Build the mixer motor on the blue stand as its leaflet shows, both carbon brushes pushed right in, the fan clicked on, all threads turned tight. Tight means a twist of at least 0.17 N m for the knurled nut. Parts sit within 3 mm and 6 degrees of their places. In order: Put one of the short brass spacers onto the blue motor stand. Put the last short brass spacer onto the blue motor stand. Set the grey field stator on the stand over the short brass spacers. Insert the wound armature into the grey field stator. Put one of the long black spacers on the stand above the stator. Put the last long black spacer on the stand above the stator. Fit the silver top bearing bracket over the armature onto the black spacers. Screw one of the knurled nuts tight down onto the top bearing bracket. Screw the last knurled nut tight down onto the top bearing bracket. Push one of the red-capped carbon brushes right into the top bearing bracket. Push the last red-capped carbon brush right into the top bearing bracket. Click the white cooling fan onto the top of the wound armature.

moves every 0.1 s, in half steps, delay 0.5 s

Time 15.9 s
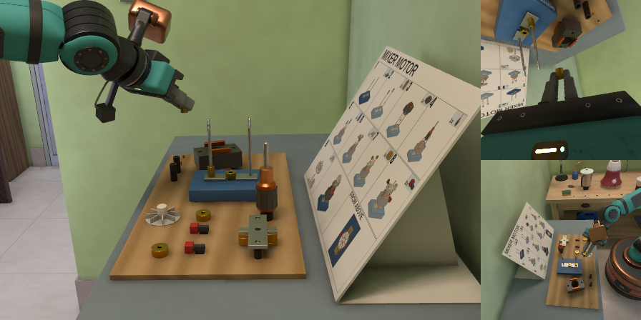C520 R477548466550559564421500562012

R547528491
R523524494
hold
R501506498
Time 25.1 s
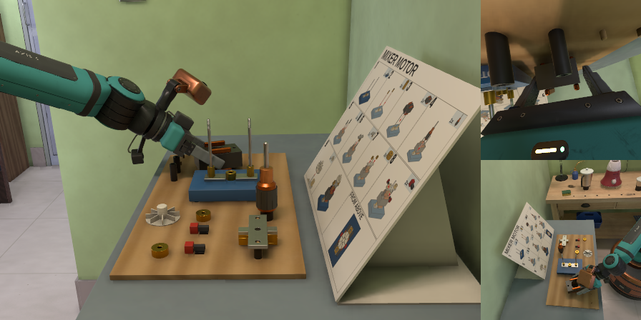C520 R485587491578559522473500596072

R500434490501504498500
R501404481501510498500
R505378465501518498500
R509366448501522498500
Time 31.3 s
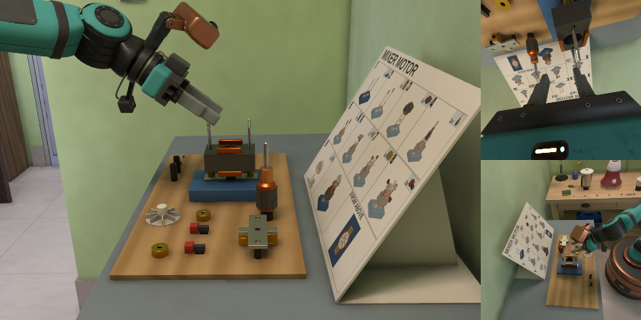C520 R490555448580560497503500600046

R553542486
R543530493
R531520497
hold
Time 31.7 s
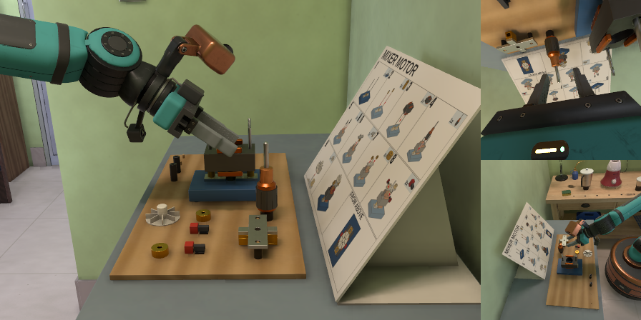C520 R498564433580559498503500600046

R506502499
hold
hold
R506502499
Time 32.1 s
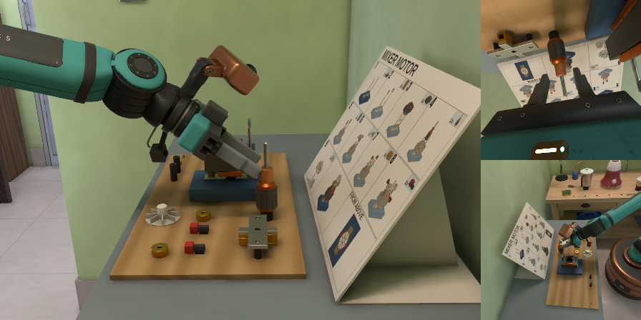C520 R505570432580559497503500600046

R511506498499502497500
R516508499
R513508499
hold
hold
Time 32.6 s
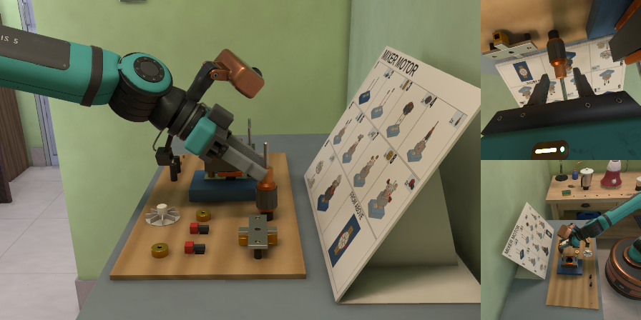C520 R507571432581559497504500600046

hold
R499498497500500500460
R499498497500500500460
R498498499500500500466
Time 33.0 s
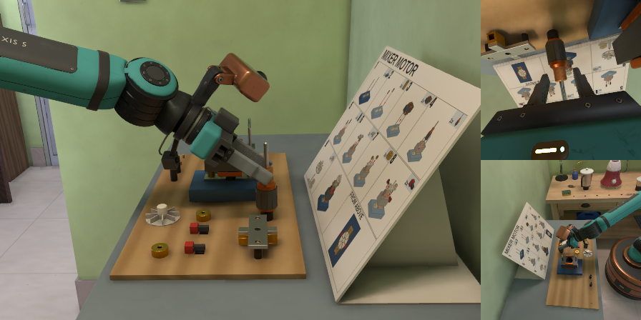C520 R509573432581558496504500600046

hold
R498496499
R498486499
R498472499
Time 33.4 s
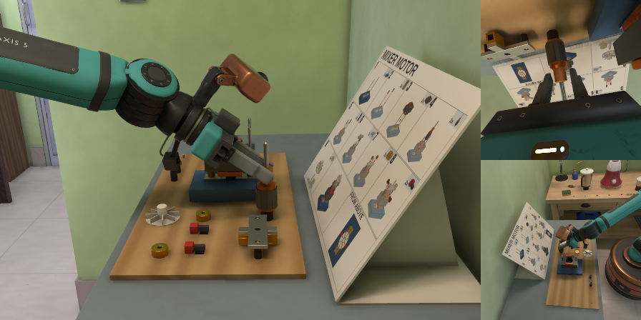C520 R509573432581558496504500600021

R494446505
R490424515
R478404536
R468396553
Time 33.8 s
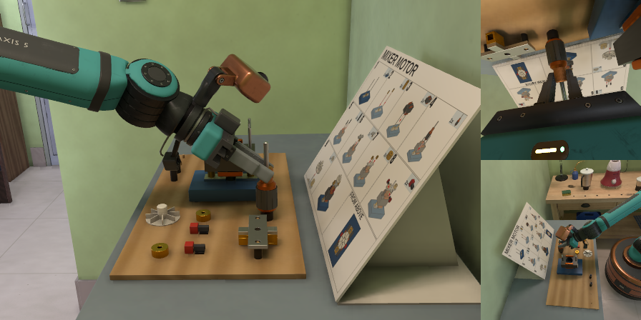C520 R509573432581558496504500600021

R458396571
R454404580
R454414585
R455426583
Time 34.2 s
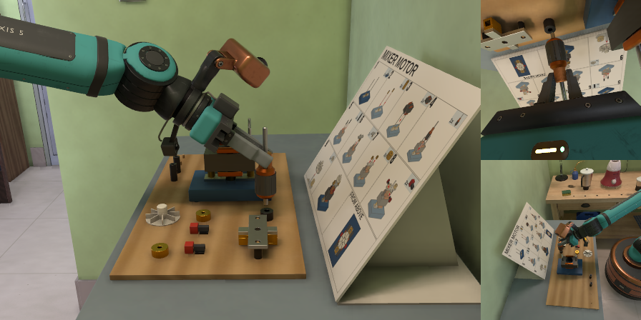C520 R509565433581559496504500600021

R458446575
R462470566
R469502552
R477528537
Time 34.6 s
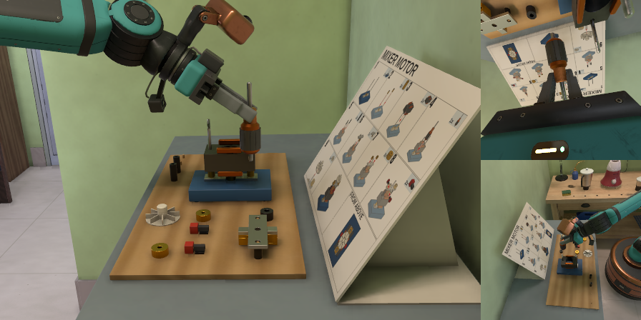C520 R502549445581559496505500600021

R486548520
R492554509
R497546501
R497532498
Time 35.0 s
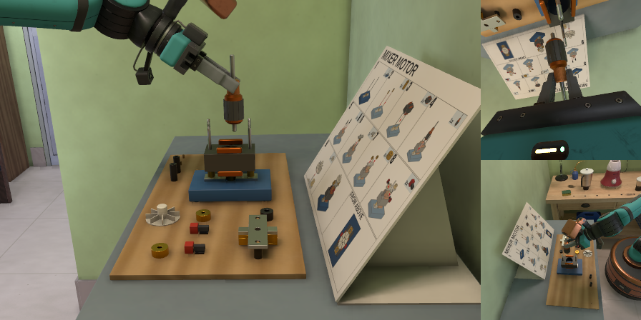C520 R496541457581559496505500600021

R497516498
hold
hold
hold
